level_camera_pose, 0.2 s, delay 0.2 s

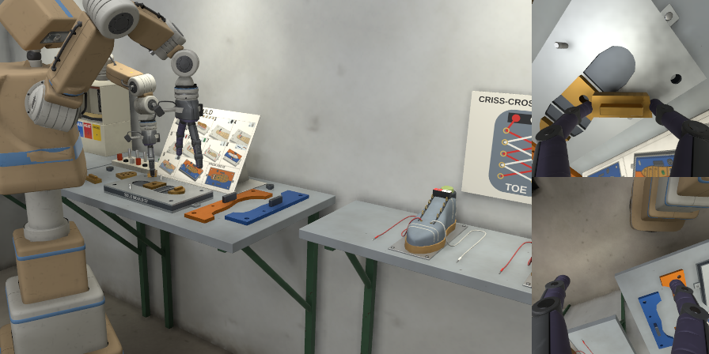R -196 338 1362, 0 100 0, -47 0 88, 126, tips 0 -74 146, 0 74 147. L -405 524 1896, 6 99 -12, -20 13 97, 70, tips 0 44 146, 0 -42 147. Base. Camera 593, 0 28 96, 100 0 0
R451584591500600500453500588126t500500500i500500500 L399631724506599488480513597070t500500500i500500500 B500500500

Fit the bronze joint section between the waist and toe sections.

R451585590500600500453500588126 L403625717502600491506509599055t500475496i500536491
